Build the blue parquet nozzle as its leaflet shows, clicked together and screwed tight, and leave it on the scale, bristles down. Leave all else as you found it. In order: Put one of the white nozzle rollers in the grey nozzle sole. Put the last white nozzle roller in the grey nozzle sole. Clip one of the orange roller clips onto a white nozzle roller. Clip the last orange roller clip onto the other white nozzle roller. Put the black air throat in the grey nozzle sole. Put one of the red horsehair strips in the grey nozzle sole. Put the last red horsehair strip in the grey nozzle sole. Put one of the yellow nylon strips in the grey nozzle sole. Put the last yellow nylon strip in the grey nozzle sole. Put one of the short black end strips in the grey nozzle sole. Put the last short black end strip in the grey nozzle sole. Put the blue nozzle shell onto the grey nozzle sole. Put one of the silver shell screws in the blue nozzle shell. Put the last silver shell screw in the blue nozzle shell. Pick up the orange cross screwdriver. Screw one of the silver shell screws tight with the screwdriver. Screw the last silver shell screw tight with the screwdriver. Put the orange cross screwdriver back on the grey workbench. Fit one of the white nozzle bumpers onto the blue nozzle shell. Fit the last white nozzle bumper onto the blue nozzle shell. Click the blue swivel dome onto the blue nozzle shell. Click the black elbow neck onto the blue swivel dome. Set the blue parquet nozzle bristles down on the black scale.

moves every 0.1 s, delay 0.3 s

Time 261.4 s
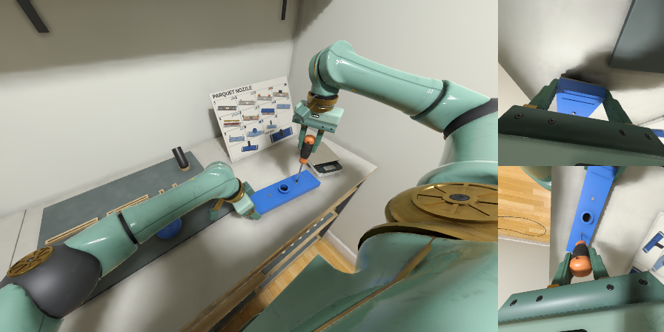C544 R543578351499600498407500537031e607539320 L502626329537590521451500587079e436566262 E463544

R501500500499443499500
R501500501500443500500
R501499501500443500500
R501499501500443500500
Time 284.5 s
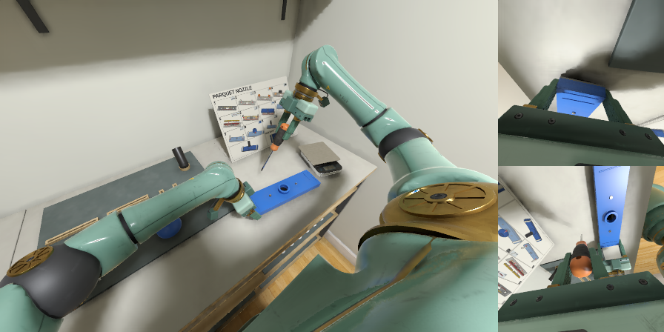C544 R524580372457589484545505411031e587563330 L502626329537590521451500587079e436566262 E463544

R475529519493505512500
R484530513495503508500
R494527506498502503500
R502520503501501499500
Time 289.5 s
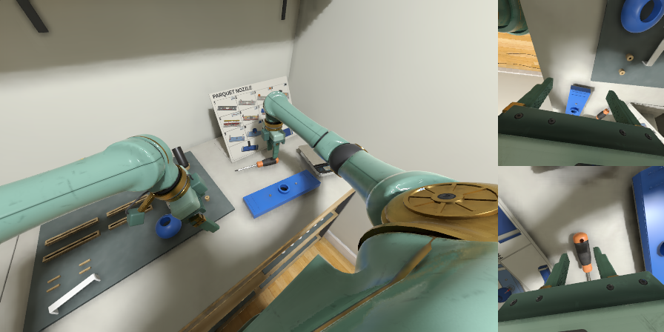C544 R523615389504600502534500406046e566574333 L468595303527595516451499587100e400543246 E463544

L449497462496500506500
L449498463496500506500
L449500463496500506500
L449500462496500505500
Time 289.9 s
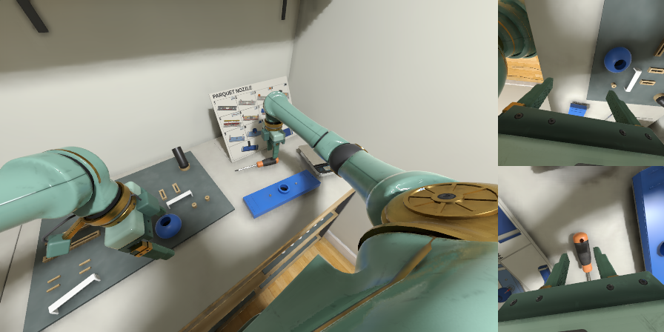C544 R523615389504600502534500406046e566574333 L447593287519597512451499587100e386539228 E463544

L448500462496500505500
L448500462496500506500
L449500463497500506500
L450500463497500505500
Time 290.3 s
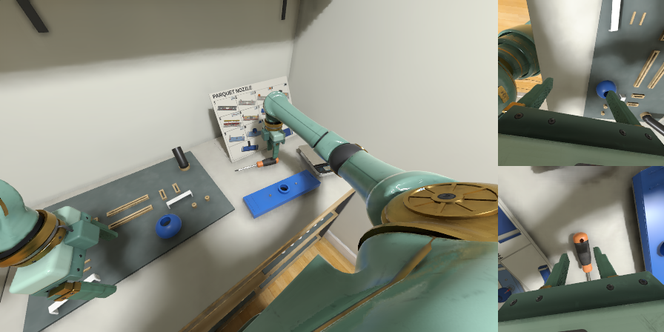C544 R523615389504600502534500406046e566574333 L426593271513599508451500587100e379537207 E463544

L449501462497500505500
L448501462497500505500
L449500463497500504500
L452500465497500504500
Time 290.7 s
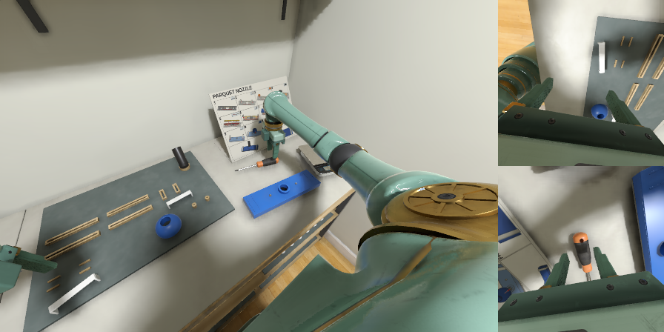C544 R523615389504600502534500406046e566574333 L405593255505600504451499587100e377537185 E463544

L461500470
L471500478498500502500
L484500488
L494500496
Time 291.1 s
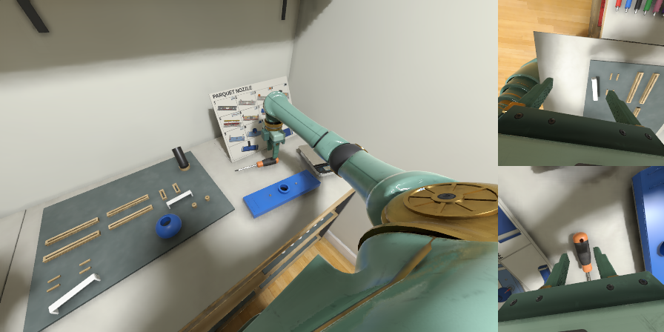C544 R523615389504600502534500406046e566574333 L386593241501600501451500587100e380538168 E463544

L499500499500500501500
hold
hold
hold
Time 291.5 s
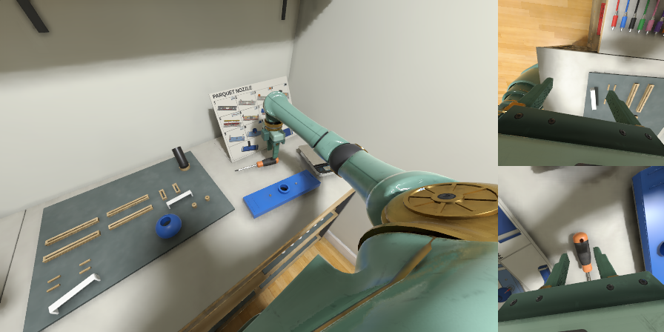C544 R523615389504600502534500406046e566574333 L382593238500600500451500587100e381538165 E463544

hold
hold
L501500500
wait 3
B500503502
B501512508
B501525516
L497501498 B501538523
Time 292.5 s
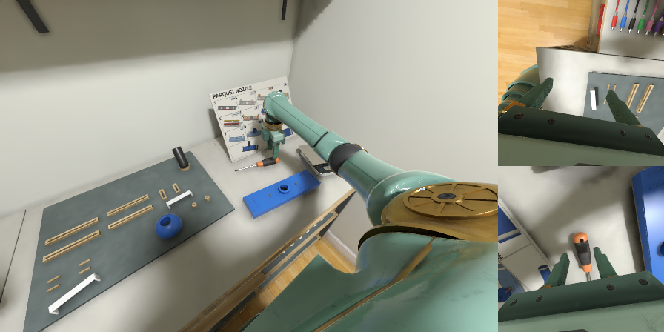C544 R523615389504600502534500406046e566574333 L382593238500600500451500587100e381538165 E463544

B501548529
B501553533
B501555534
B501553533
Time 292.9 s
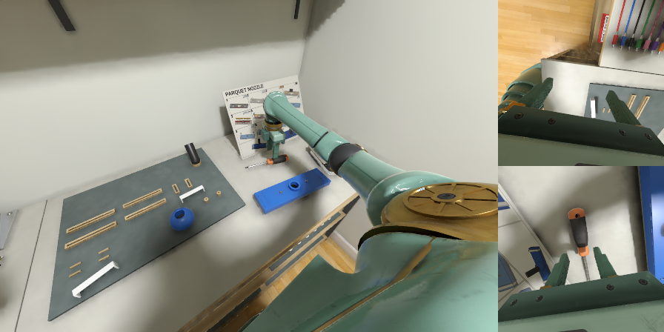C544 R523615389504600501534500406046e562574332 L382593238499600500451500587100e379538162 E463544

B501548530
B501539524
B501526516
B501512508
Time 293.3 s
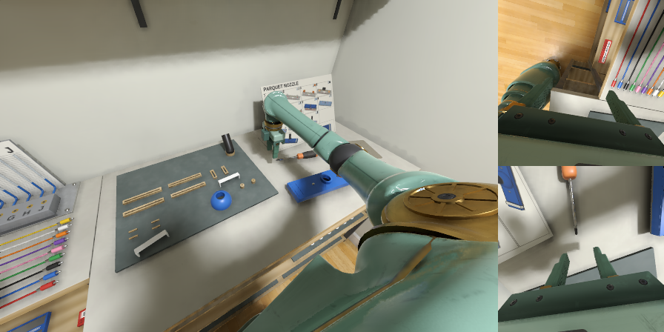C544 R524615389505600502534500406046e564574333 L382593238500600500451500587100e380538163 E463544

hold
hold
hold
hold
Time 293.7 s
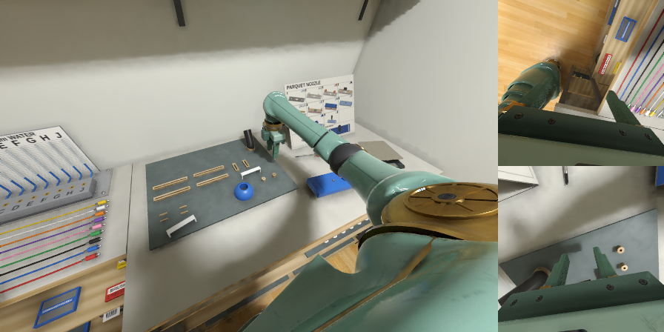C544 R524614389505600502534500406046e567574334 L382593238500600500451500587100e382538166 E463544

R497489496500502500504
R492479491500505500500
R480473480501509501500
R469475469501513501500
